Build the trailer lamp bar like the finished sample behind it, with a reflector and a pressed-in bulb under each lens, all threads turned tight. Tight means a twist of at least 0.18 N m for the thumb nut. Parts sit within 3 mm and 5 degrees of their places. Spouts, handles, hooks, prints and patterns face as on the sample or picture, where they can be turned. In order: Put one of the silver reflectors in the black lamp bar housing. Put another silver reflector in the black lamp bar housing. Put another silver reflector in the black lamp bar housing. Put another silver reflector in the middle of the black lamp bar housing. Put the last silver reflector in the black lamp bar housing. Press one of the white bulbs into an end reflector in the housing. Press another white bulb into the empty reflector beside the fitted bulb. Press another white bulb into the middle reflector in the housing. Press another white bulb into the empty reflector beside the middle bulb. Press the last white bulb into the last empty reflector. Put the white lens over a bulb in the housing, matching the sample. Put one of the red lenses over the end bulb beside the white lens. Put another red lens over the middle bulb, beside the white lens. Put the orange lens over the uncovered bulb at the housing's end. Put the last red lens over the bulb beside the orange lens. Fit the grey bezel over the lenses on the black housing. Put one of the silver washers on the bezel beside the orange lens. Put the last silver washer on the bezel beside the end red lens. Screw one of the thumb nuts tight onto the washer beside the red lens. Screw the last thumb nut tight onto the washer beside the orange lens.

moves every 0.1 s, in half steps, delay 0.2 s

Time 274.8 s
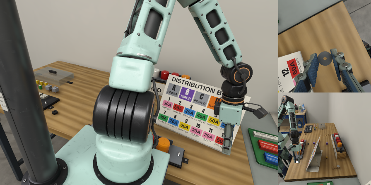C530 R588613357520597488445501417030e515481369

R401534508498510502500
R406532515498510502500
R416528519500508502500
R437522516500506500500
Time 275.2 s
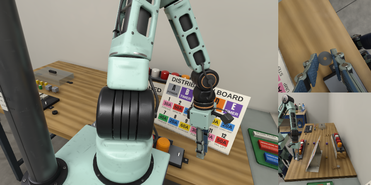C530 R569619357520597485440500420030e503480371

R462514512
R483506507502502502500
hold
hold
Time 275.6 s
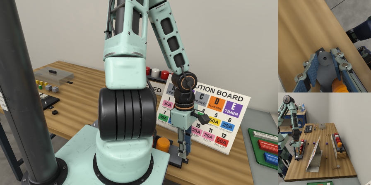C530 R555624361519597484436500423030e494482374

hold
R497500508
R492502511
R490504513
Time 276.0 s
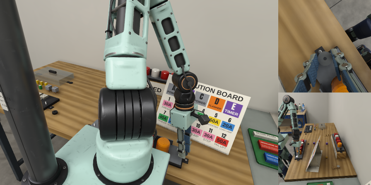C530 R554624361518597485435500424030e495481373

R490504513
R491508509
R493512505
R498516502
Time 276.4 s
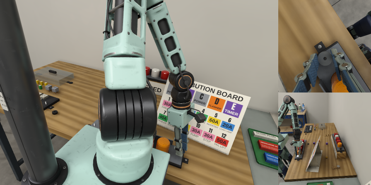C530 R552625364518597484436500423030e492482374

R500516500
R500514500
R500512500
hold
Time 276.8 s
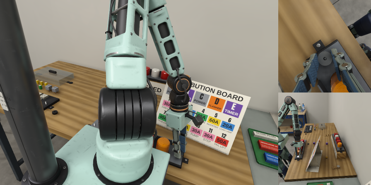C530 R551628364518597484436500424030e495484376

R500502500
hold
hold
R500500500500500500510
R500500500500500500508
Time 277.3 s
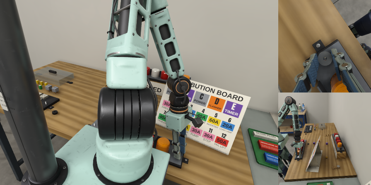C530 R551630364518597485436500424030e497484377

hold
hold
hold
hold
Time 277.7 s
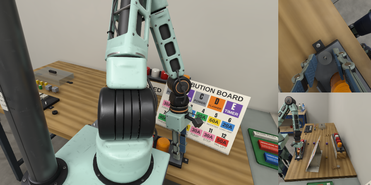C530 R551630364518597485436500424038e497484377

R500486500
R502468500
R511446498
R523428496500498500500
R546426493498494500500
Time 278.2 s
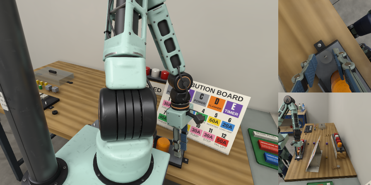C530 R552625364518597485436500423038e493483375

R568430491498492498500
R586446492498490498500
R595456491498488498500
R602468494498486498500e555504511
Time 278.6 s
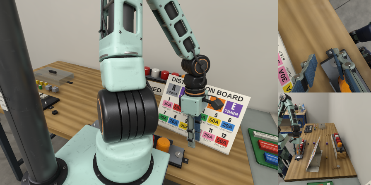C530 R563609362519597486439500420038e489477367

R604476496498486498500
R603486500498486498500
R604490507498484498500
R605494513501482496500
